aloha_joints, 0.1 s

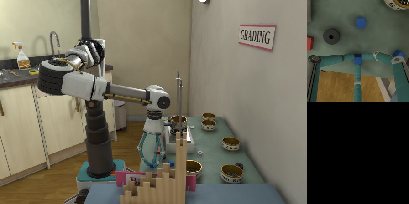R joints 113 94 -126 108 -100 78 -54, 350 -493 17, -6 -7 -100, -35 -93 9, 17, tips 0 -16 198, 13 8 199, -13 7 198. Torso joints 301. Base. Camera 355 -1303 569, 0 95 -33, 100 -1 -2
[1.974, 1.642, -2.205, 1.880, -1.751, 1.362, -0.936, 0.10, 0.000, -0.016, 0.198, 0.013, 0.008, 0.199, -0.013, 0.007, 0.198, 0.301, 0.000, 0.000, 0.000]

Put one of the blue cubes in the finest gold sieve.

[1.974, 1.642, -2.205, 1.880, -1.751, 1.362, -0.936, 0.01, 0.000, -0.009, 0.196, 0.004, 0.002, 0.196, -0.005, 0.003, 0.195, 0.301, 0.000, 0.000, 0.000]
